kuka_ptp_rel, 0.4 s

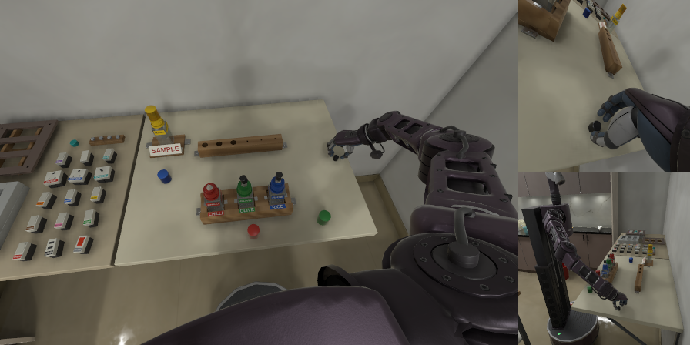R joints 51 58 -84 41 144 -50 -94, 477 -437 27, 0 0 -100, 71 71 0, 25, tips 13 21 105, 20 59 105, 5 58 105, -8 34 56, -18 33 50. Torso joints 770. Base. Head -19 58. Camera 116 -26 657, 51 -17 -84, -32 -95 0

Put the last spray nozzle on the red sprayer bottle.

PTP_REL {A1 -1.00, A2 -2.01, A3 0.99, A4 -3.67, A5 0.59, A6 -1.11, A7 -1.88}
GRIP(12.9)
SET_thumb({thumb_x 0.1, thumb_y 4.1, thumb_z 0.0})
SET_index({index_x 0.0, index_y -4.7, index_z 0.0})
SET_middle({middle_x 0.0, middle_y -5.9, middle_z 0.1})
